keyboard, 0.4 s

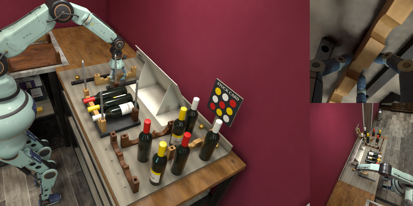R -157 832 1188, 0 100 1, 51 1 -86, 46, tips 0 -29 146, 28 16 146, -27 16 146. Base. Camera 868, 7 65 76, 99 -11 0

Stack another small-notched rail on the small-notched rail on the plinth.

> x11 thumb 0 2 0 index -5 -2 0 middle 5 -2 0
